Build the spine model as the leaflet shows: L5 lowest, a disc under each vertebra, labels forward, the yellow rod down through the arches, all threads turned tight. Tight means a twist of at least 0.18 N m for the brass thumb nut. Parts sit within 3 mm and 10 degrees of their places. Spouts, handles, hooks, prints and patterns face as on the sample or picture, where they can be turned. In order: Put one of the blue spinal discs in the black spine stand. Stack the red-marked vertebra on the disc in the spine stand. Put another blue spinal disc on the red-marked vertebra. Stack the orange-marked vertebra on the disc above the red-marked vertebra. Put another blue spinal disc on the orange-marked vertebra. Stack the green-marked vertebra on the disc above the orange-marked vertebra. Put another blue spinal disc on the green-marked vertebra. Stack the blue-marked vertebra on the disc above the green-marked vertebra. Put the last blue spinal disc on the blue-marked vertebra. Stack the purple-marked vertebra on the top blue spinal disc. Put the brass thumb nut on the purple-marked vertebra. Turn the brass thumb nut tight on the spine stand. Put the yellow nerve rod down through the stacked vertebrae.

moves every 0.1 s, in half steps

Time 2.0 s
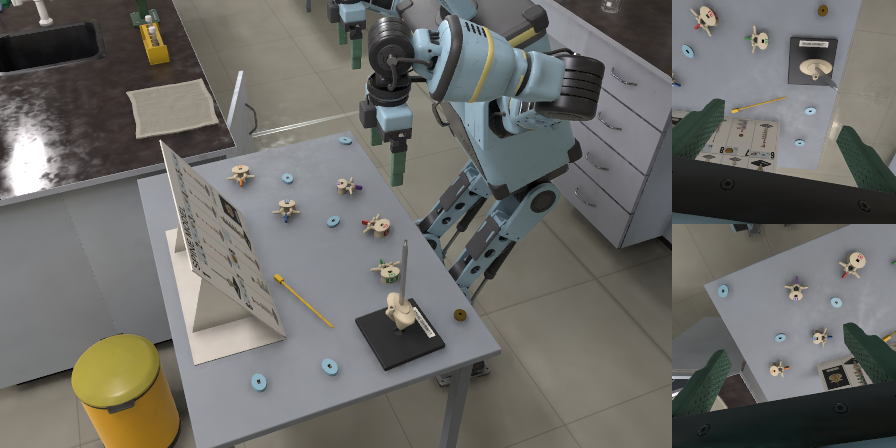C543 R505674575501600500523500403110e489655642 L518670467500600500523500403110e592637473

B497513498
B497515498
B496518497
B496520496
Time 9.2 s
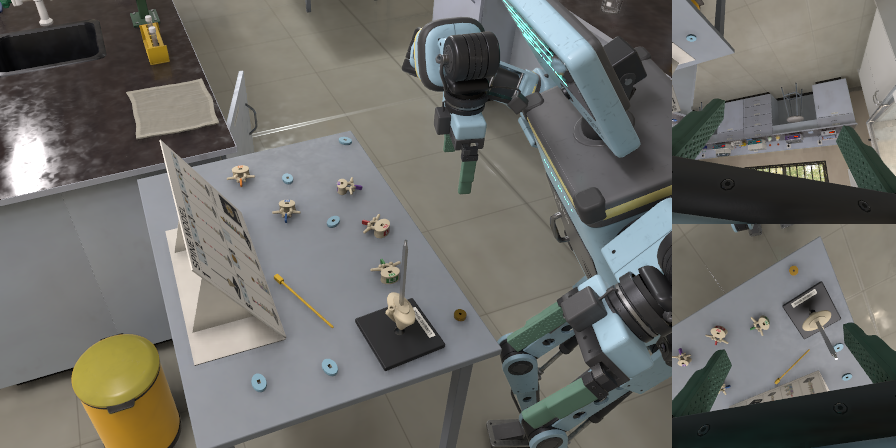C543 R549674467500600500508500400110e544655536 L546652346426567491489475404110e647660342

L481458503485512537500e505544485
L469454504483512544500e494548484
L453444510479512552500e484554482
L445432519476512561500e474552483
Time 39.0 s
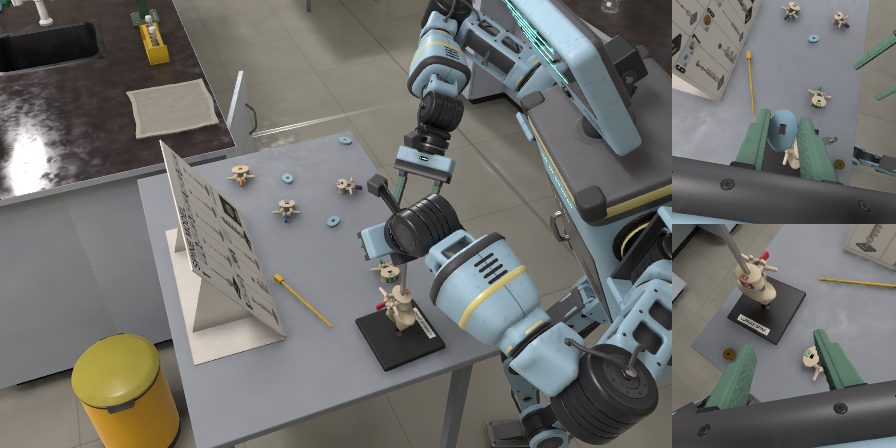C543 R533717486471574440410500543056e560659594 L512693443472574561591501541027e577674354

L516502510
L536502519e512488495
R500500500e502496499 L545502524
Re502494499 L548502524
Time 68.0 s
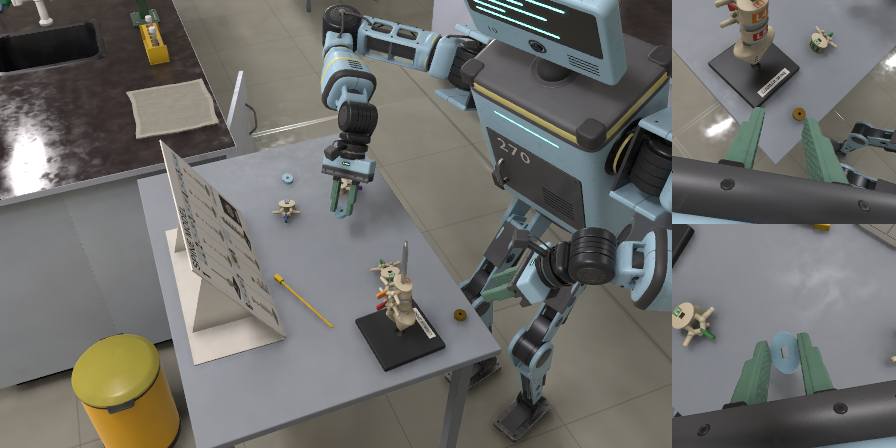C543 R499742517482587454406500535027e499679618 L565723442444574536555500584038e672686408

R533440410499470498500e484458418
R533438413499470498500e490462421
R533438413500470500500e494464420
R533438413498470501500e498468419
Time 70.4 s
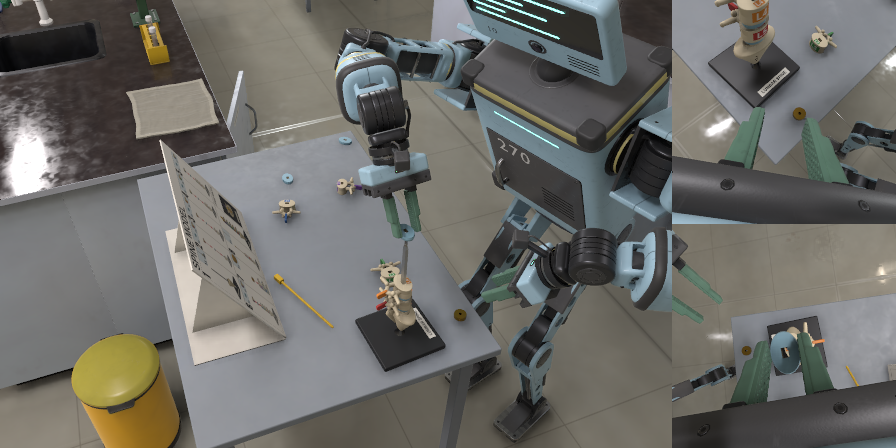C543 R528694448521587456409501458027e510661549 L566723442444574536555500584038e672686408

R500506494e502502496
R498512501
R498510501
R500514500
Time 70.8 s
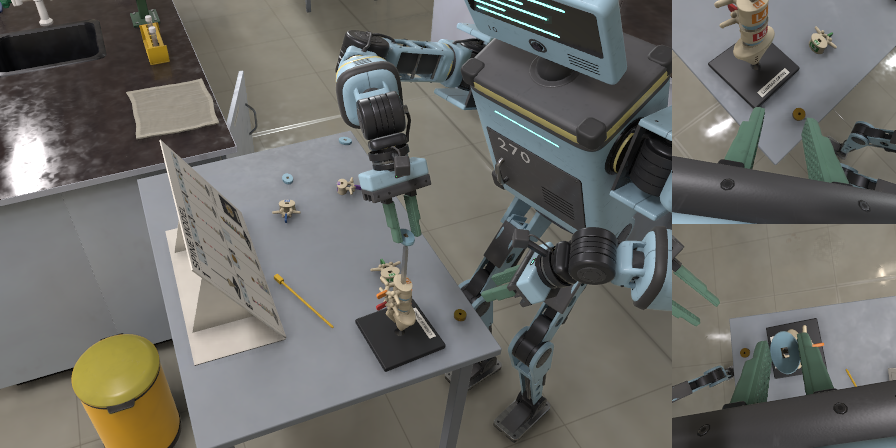C543 R528696447522587455410500457027e510661548 L566723442444574536555500584038e672686408

R500514500
R500516500
R499518498
R499518498
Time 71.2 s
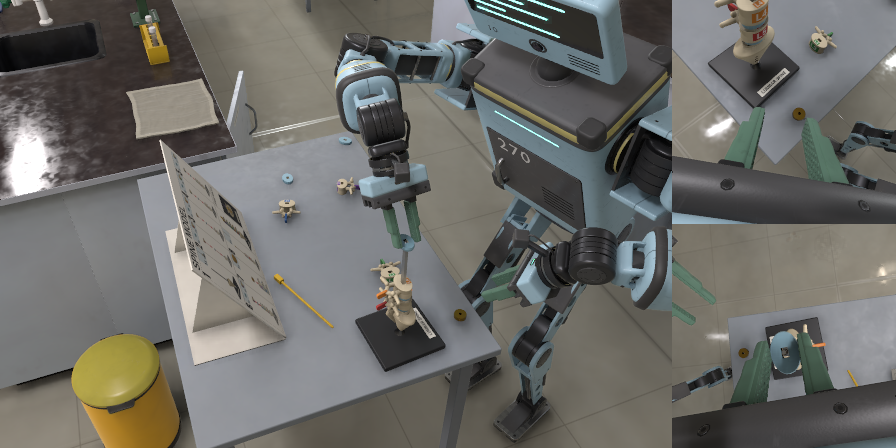C543 R528699447522587455410500457027e509663548 L566723442444574536555500584038e672686408

R500522500
R498530501
R497540500
R497550500
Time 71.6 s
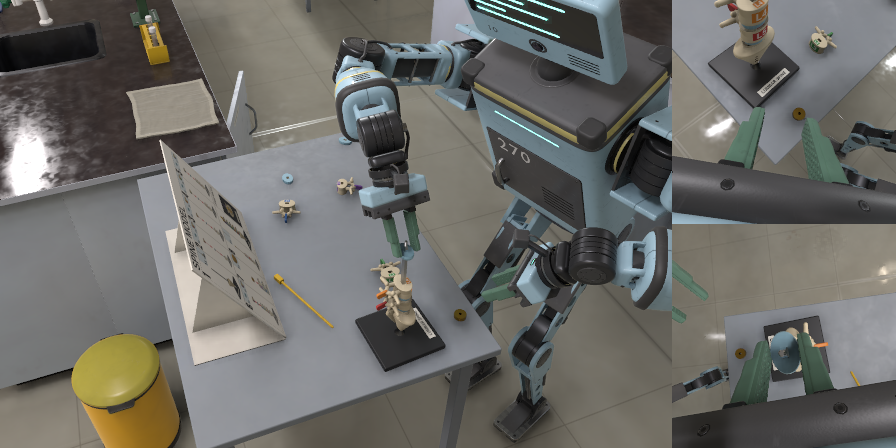C543 R528706447522587455410500457027e508666549 L566723442444574536555500584038e672686408

R497558500
R497558500
R497550500
R497538500
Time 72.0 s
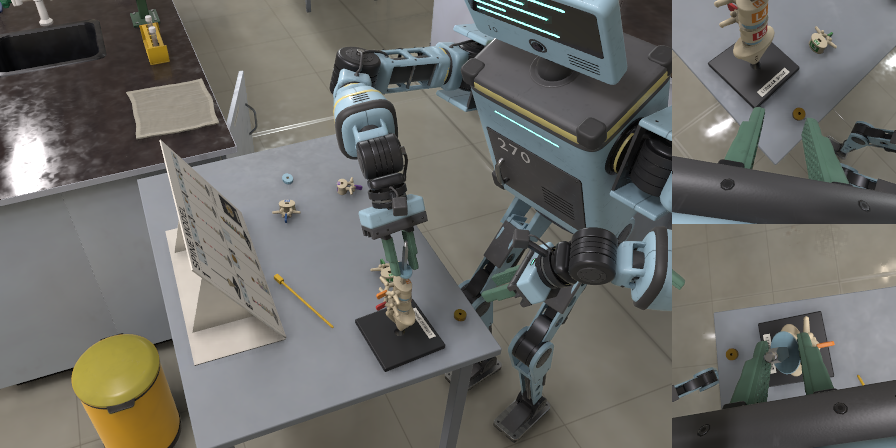C543 R528718447522587455410500457027e506672549 L566723442444574536555500584038e672686408

R500530500
R500528500
R500522500
R500512500
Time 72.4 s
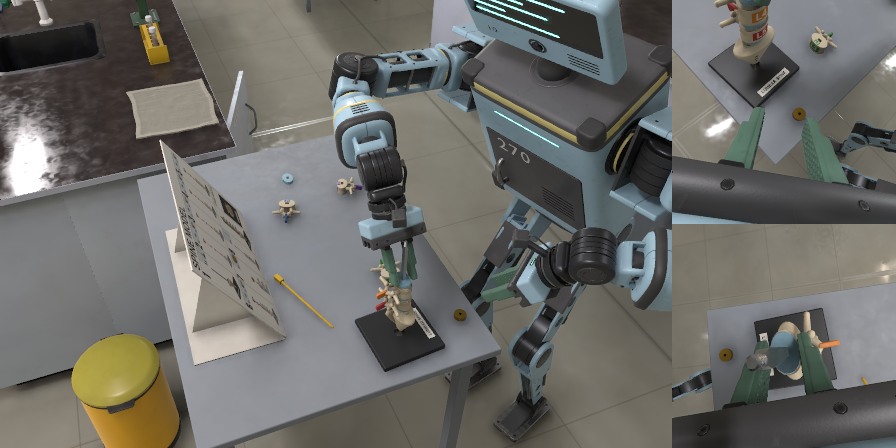C543 R528724447522587455410500457027e505675549 L565723442444574536555500584038e672686408

hold
hold
R500502500500500500511 L500500500500500500540
L500500500500500500540
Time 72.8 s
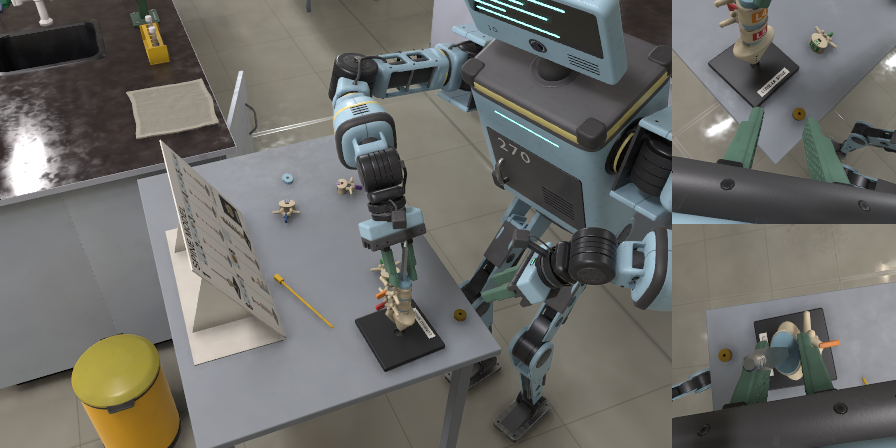C543 R528724447522587455410500457028e505675549 L566723442444574536555500584047e672686408

L500500500500500500537
hold
R500498500
hold
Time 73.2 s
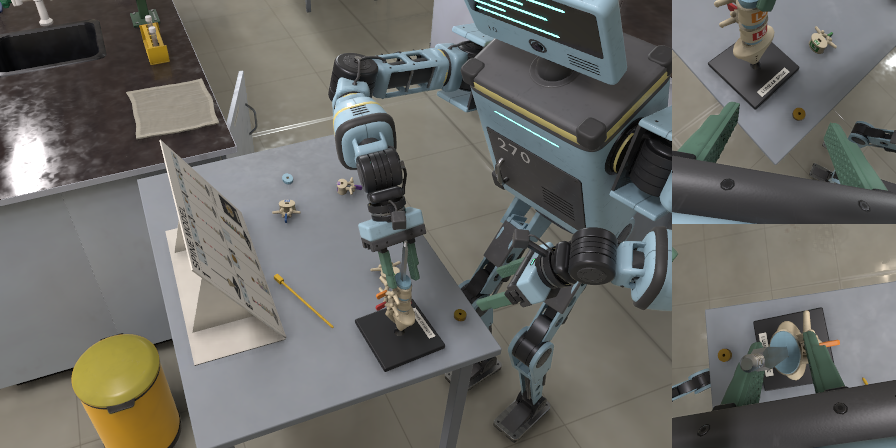C543 R528724447522587455410500457038e505675549 L566723442444574536555500584084e672686408

R497488505
R493472514
R488452526e492470528
R483440539500498500500
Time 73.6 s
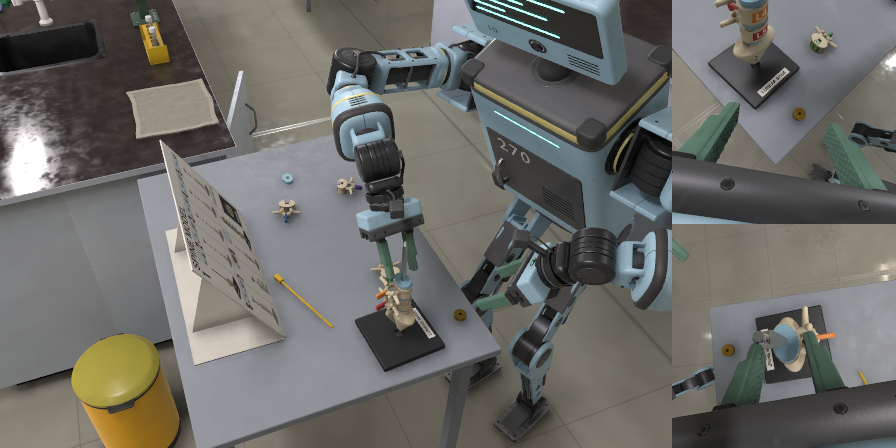C543 R526718450521587455410500457038e504672552 L566723442444574536555500584084e672686408

R483450560499494498500 L494504508500496500500
R484474585497492497500 L483514523499492498500
R485496604497490497500 L470522542499486496500
R484508609499488498500 L462524557498480494500
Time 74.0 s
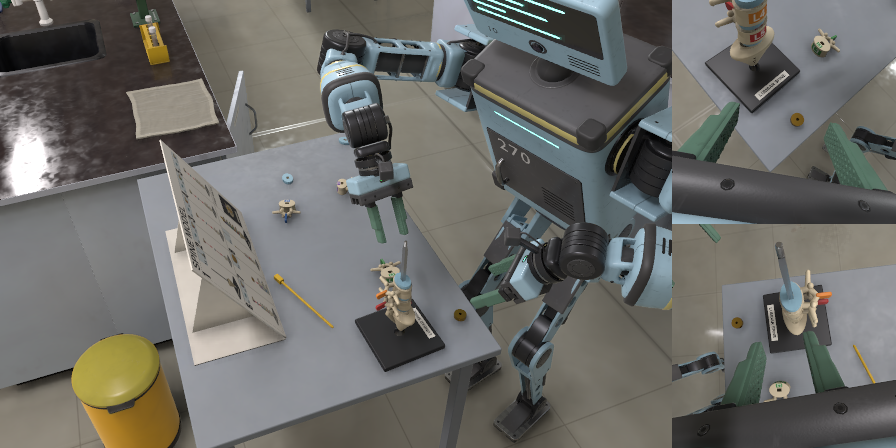C543 R523711467525586455412500452038e498670569 L562726446443575533550500587084e668686407

R486516608499488498505e477516605 L457528569498476494500
R489520606497488497500e484518607 L451530578498474494500
R489522606497486497500 L446528581498470491500
R487526607497486497500 L444528581498470491500e362492515
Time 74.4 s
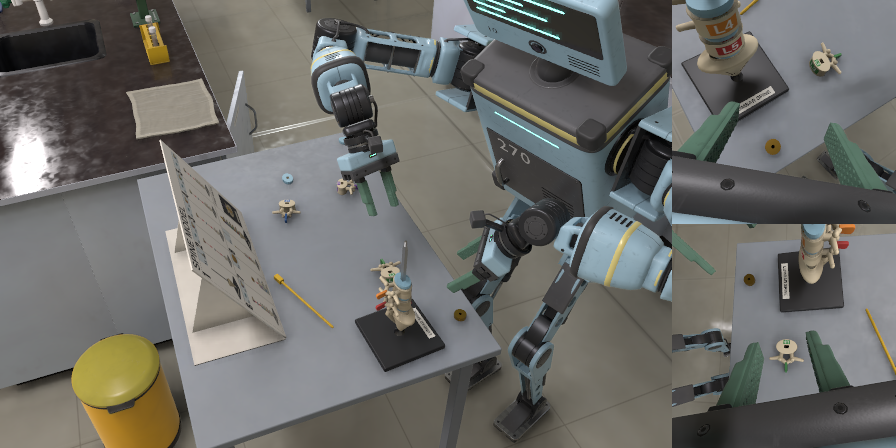C543 R520715491530584455417500444043e495675593 L552732463442579519532500595084e645685406

R486524605497488497500 L440528577499470493500e359498530
R487524607497488497500 L435532575499470493500e357506546
R487526604497488497500 L434534574501470492500e363512556
R486528605499488498500 L430538569501470492500e372518567
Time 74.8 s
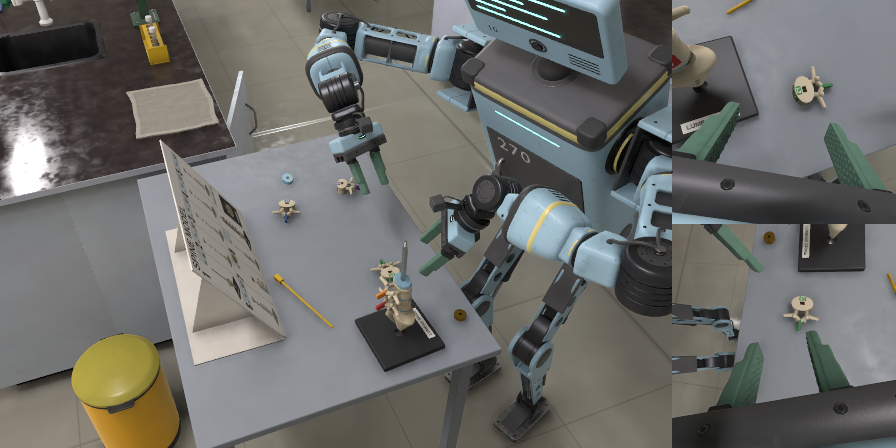C543 R517721515536582456422500437043e498681616 L538739480444583506510500600084e614685415

R486528605499488498500 L432542559501470492500e390524572
R487524604497488497500 L434542549500474494500e412524569
R487526604499488496500 L447546536500478494500
R487526604500488497500 L462546520500482494500
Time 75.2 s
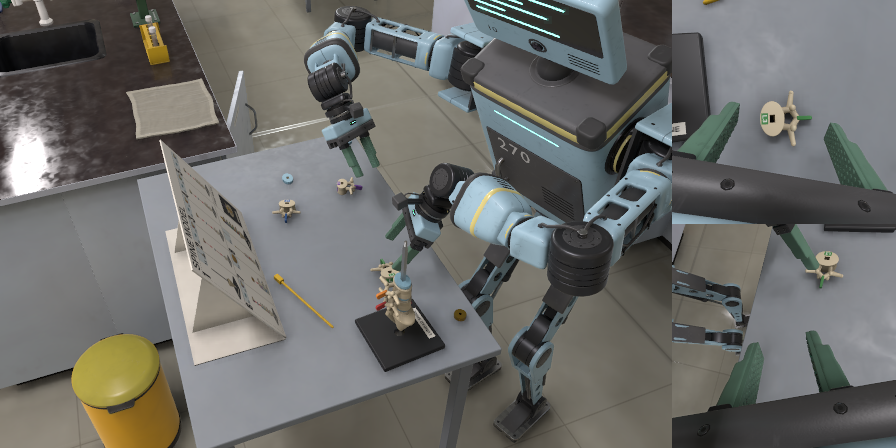C543 R514726538541581458428500430043e508687637 L524749491449586495490500599084e594691430

R487528604499488498500 L478536508500486497500
R486528605497488497500 L491516502
R485528604497488497500
R486528605497488497500 L500500500
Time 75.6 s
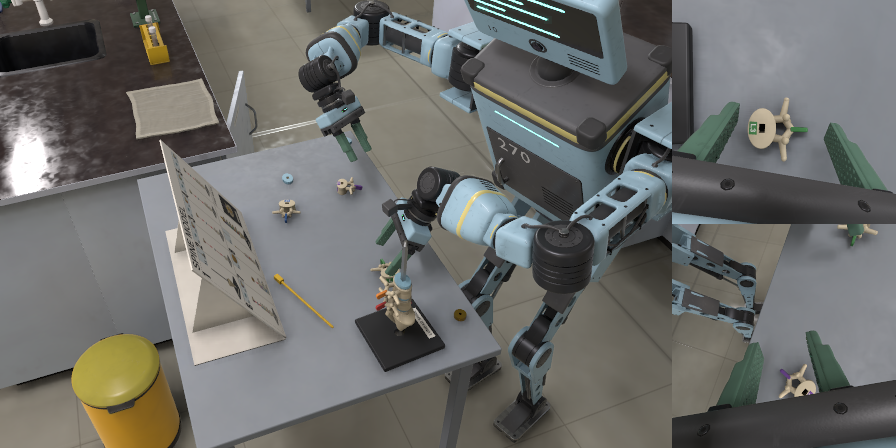C543 R510732561546579460435500424043e522690652 L521753492450586492483500599084e590694433

R486528603499488498500 L500500500
R485530604500488497500e549508537
R486530605500488497500e543508531
R486530603497488497500e538508525
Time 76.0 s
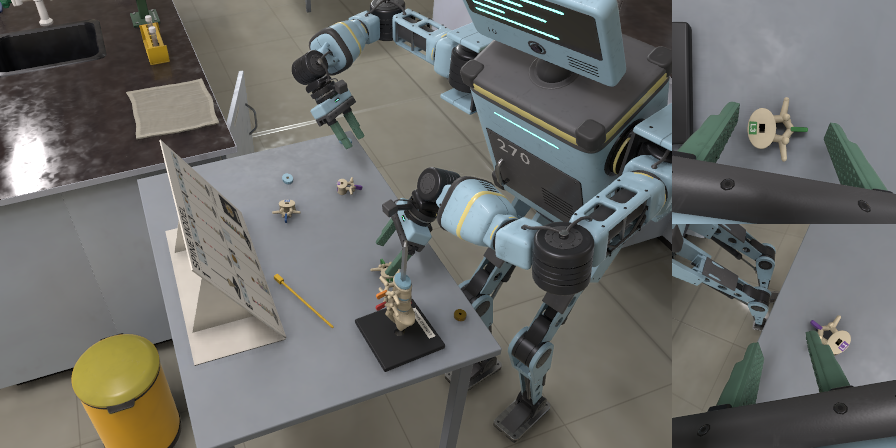C543 R507739584552577463442500419043e533691660 L521754492450586492484500599084e590694433

R486532603497488497500
R485536604500488497500
R486534600500488497500
R488536593500488497500
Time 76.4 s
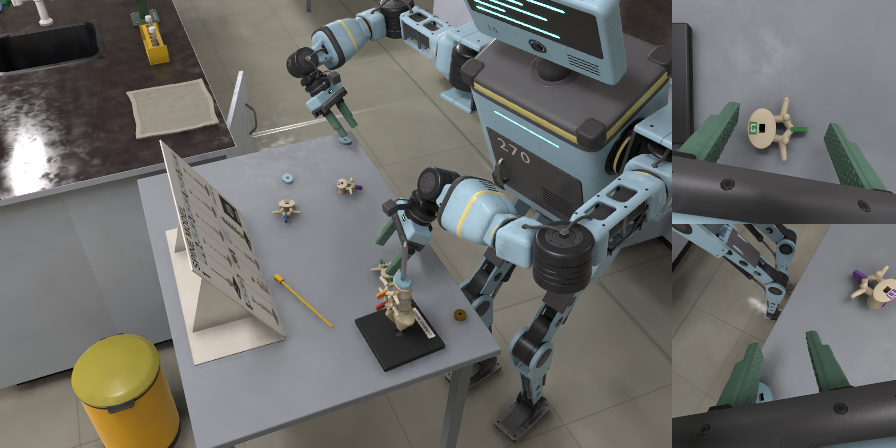C543 R504746607557575466449500414043e539691664 L521753492450586492484500599084e590694433

R489536579502490499500
R492536558500492500500
R496528535500494500500
R496512514
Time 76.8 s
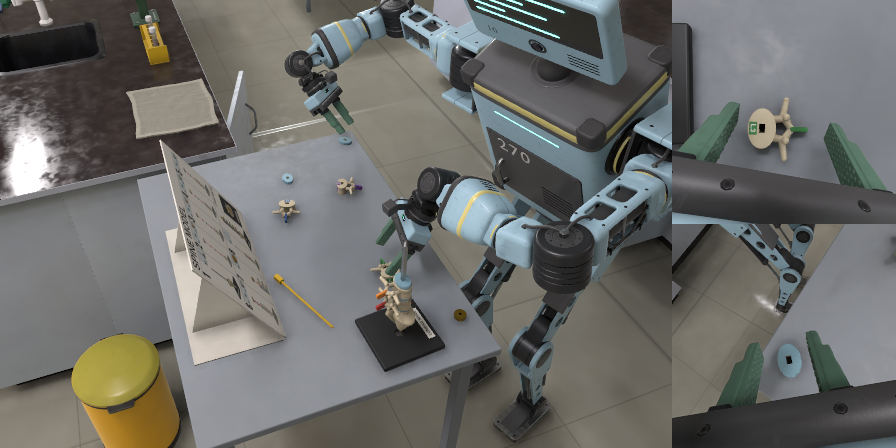C543 R503753620560574469454500411043e540691664 L521753492450586492484500599084e590694433

hold
hold
hold
L501520502500502500500
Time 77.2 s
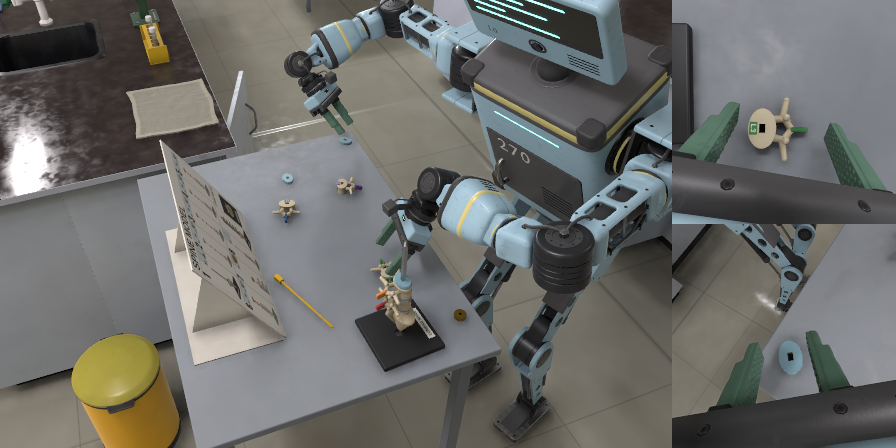C543 R502753621559575470455500411043e539691664 L521754492450586492484500599084e590694433

L503538500500504500500
L502540499
L500530500
L500524500
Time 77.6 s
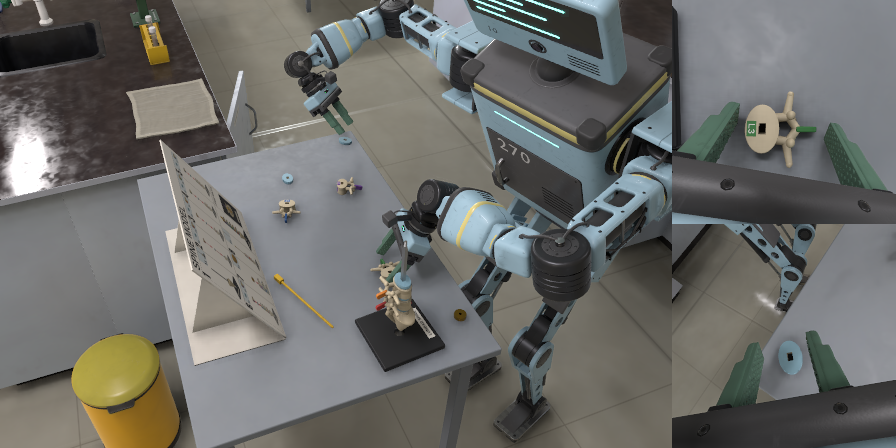C543 R502753621559575470455500411043e539691664 L521762492450586492485500599084e591699433

L500518500e498504501
hold
L500502500
hold
R500502500
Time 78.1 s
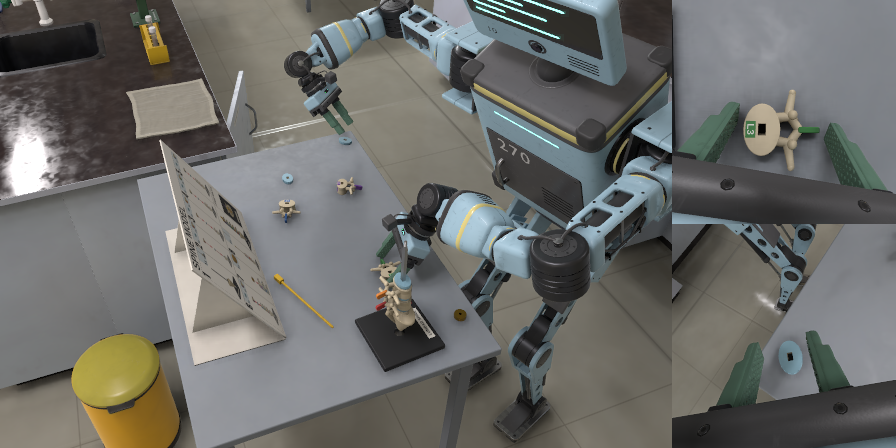C543 R502753621559575470455500411043e539691664 L521764492450586493485500599084e591699434

L500500500500500500460
L500500500500500500460
L500500500500500500460
L500500500500500500460
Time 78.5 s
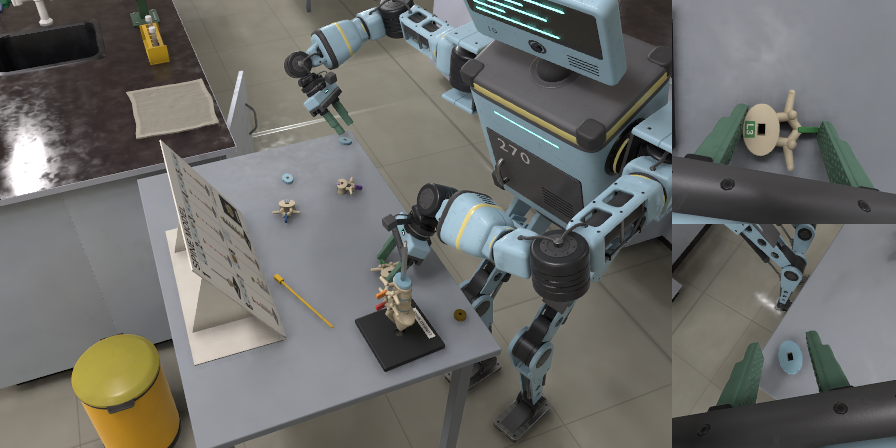C543 R502754621559575470455500411043e539691664 L521764492450586493485500599068e591699434

L500496500500500500490
L500482500500500500490
L501464502500498500490
L503450503500492500500
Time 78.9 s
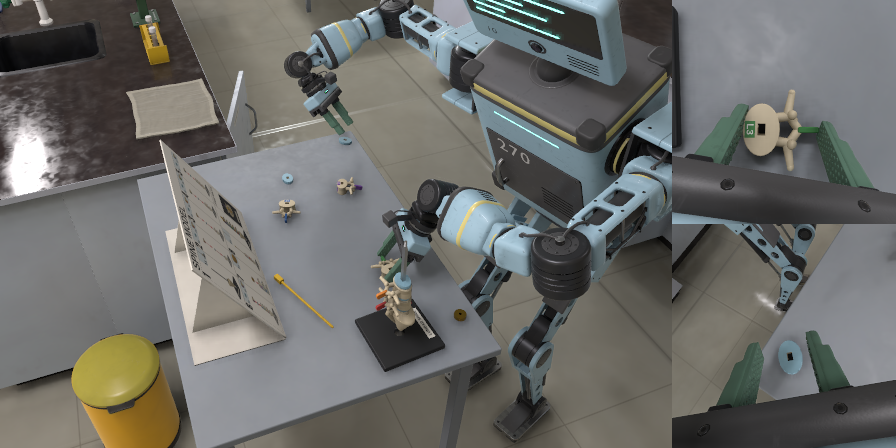C543 R502754620559575470455500411043e539691664 L521760492450586492485500599067e591697433

L504440505500484500500
L506434510500476500500e483462517
L508432515500468500500e479458524
L508434515502464499500
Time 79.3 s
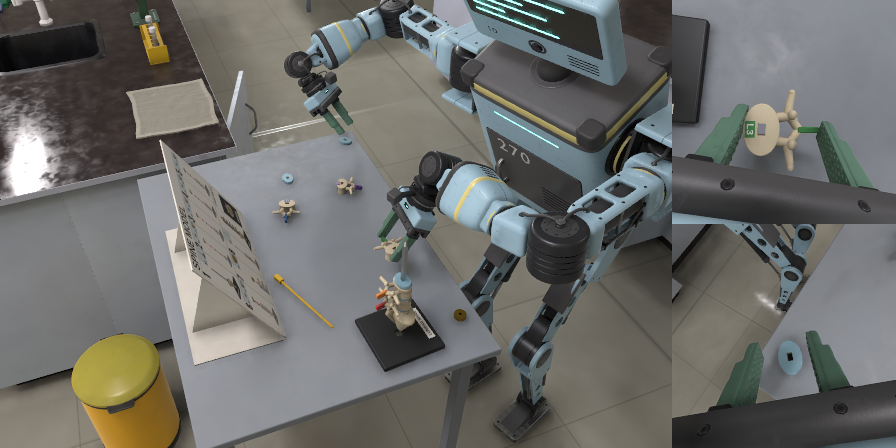C543 R502753620559575470455500411043e539691664 L522745494452586484468500595067e587690437

L509434513502464499500
L509432511499466498500
L509432508499464498500
L508430503500464500500
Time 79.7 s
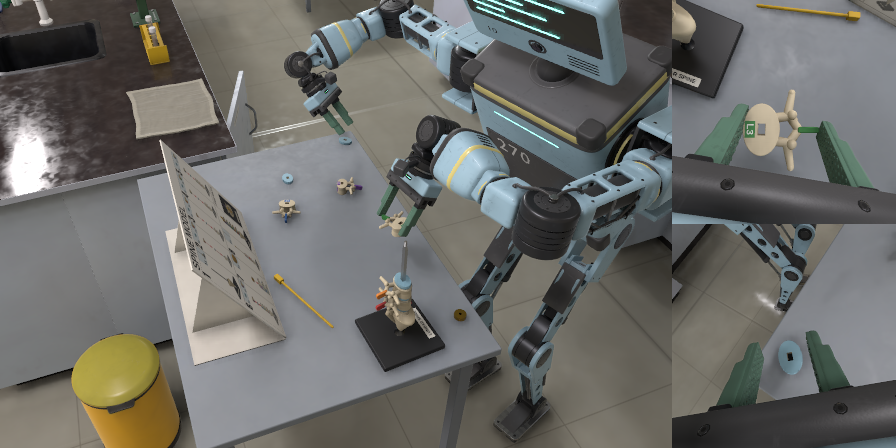C543 R502754621559575470455500411043e539691664 L524731497459587472443500582067e583682444

L508430501500466500500e492442528
L506432495500466500500e499418530
Re500498500 L504430489500464500500e508410530
Re501508502 L502432485500464500500e514416528
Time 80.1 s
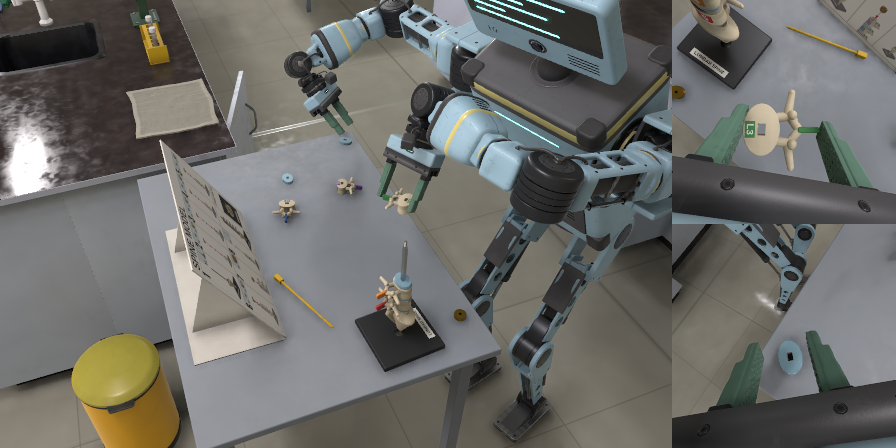C543 R502754621559575470455500411043e539690664 L526715496468587462423500564067e583666450

L502434477500466500500e518418530
L499436469500466500500e523428523
L497442460500464500500e520444520
L496448453500464500500e519454515
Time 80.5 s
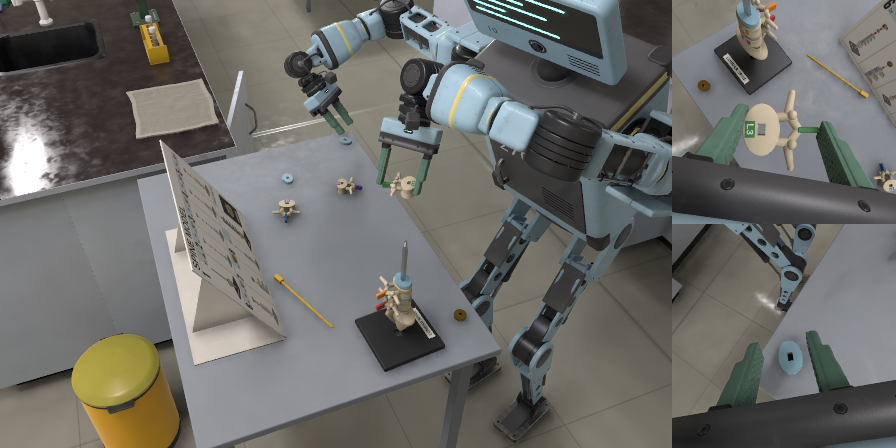C543 R502754621559575470455500411043e539691664 L526701489479586454409499541067e587651455

L494454447500466500500e514470509
L491464441500466500500e507488502
L489472435500464500500e503496500
L489478433499464498500e505488506
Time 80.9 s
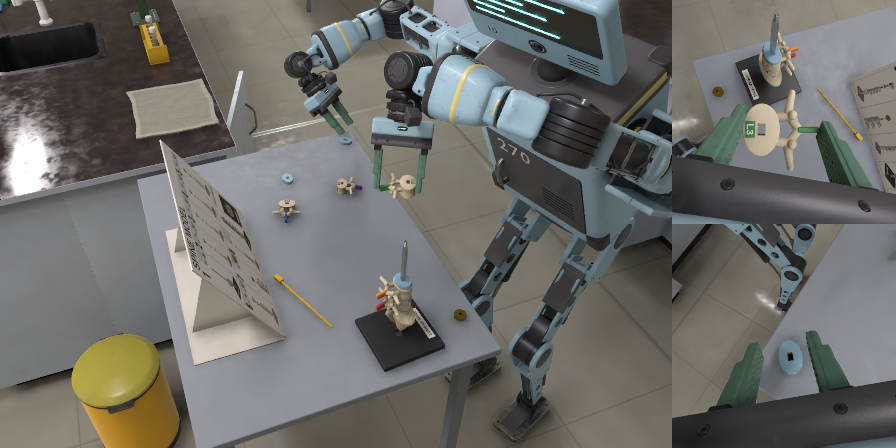C543 R502754621559575470455500411043e539691664 L524692476492587451401499515067e589647456

L489488433499466498500e502490509
L489496433500466500500
L489502433500466500500
L491510438500468500500
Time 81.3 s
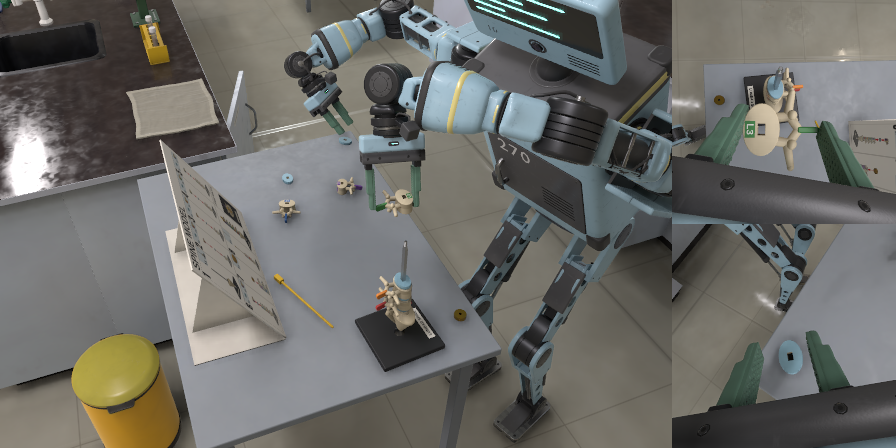C543 R502754621559575470455500411043e539691664 L521691461506587451401500488067e589647457

L492516451498474501500e491512502
L496510471498484501500e495504504
hold
hold
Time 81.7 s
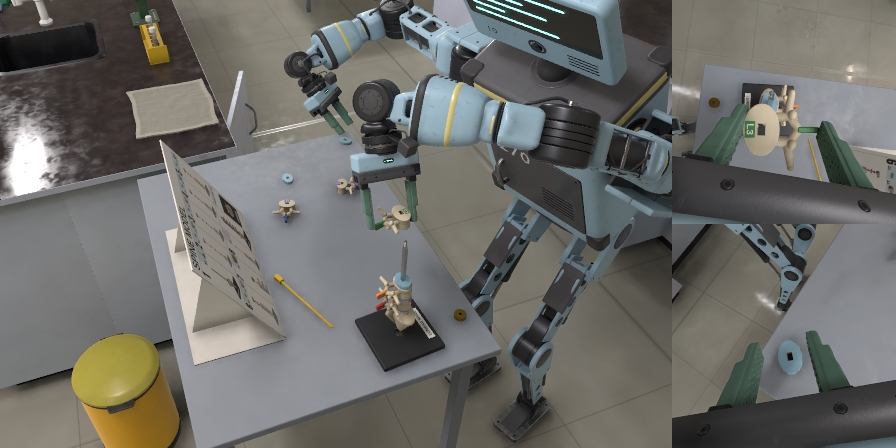C543 R502754621559575470455500411043e539691664 L520693454512587452403499475067e587649457

hold
L503502479
L505504461500502500500
L507504454
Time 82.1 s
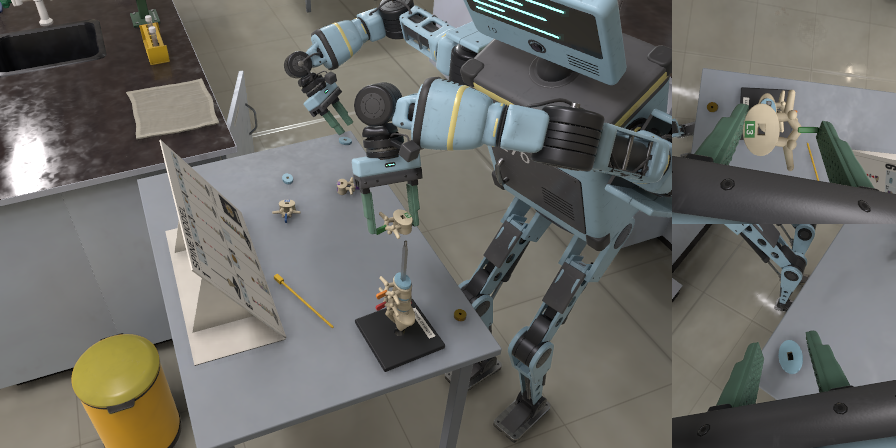C543 R502754621559575470455500411043e539691664 L521693450512587451403499476067e589649454

L507504462
L503506479
L500508494
L500508500
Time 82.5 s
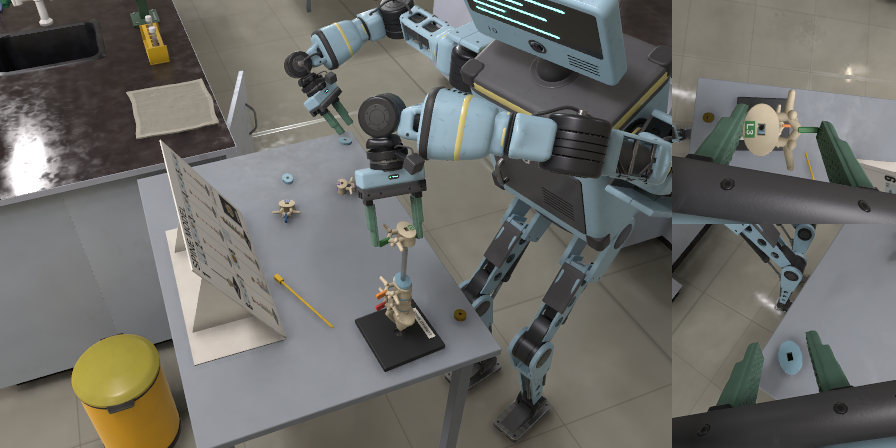C543 R502754621559575470455500411043e539691664 L522695445511587451403499476067e590650451

L500510500
L502512499
L500514500
L500516500
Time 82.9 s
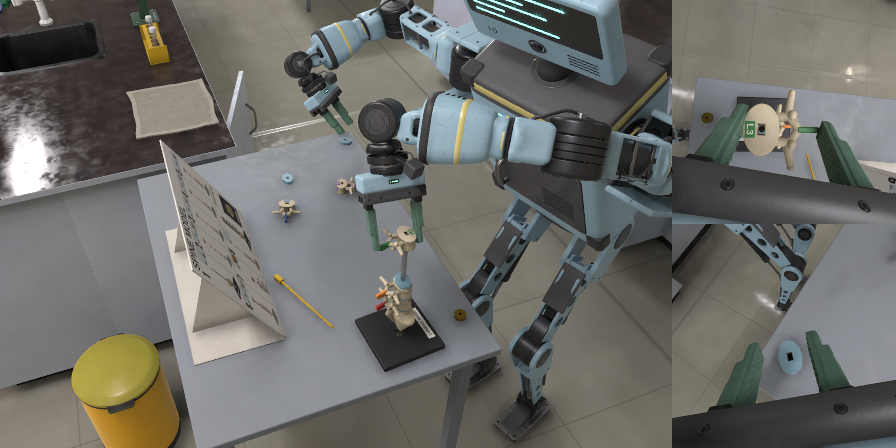C543 R502754621559575470455500411043e539691664 L522697445511587451403499476067e590651450

L500516500
L500518500
L500522500
L500528500
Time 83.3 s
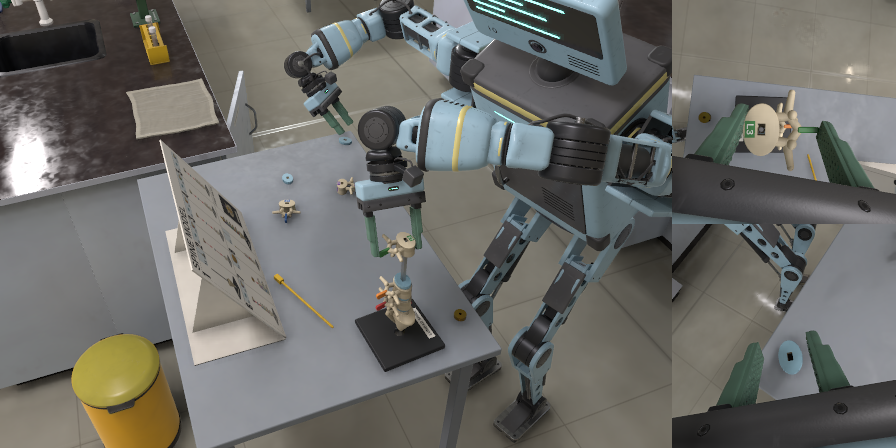C543 R502754621559575470455500411043e539691664 L522701445511587451403499476067e590652449

L500536500
L498546501
L498552501
L500548500
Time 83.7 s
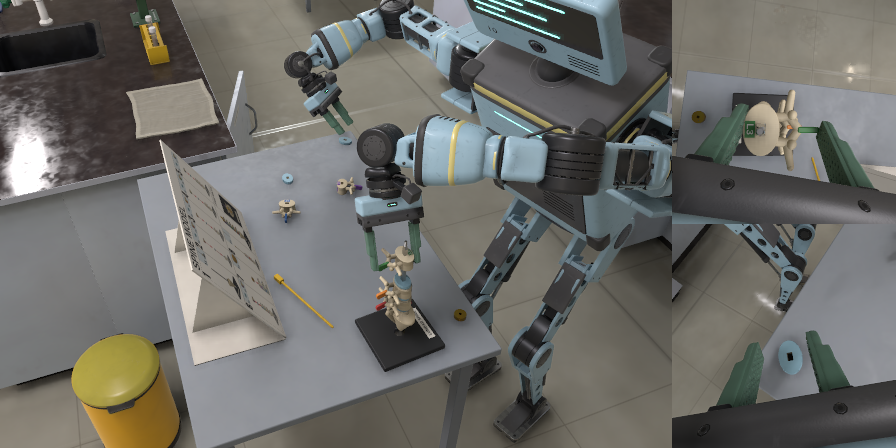C543 R502754621559575470455500411043e539691664 L522711445512586451403500476067e589656447

L500542500
L500536500
L500528500
L500522500
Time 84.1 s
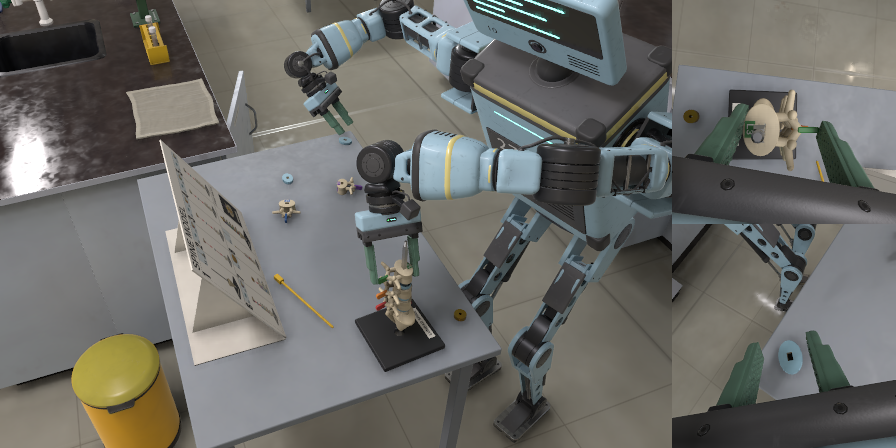C543 R502754621559575470455500411043e539691664 L522719445511587451403499476067e588660446

L500518500
L500512500
hold
hold
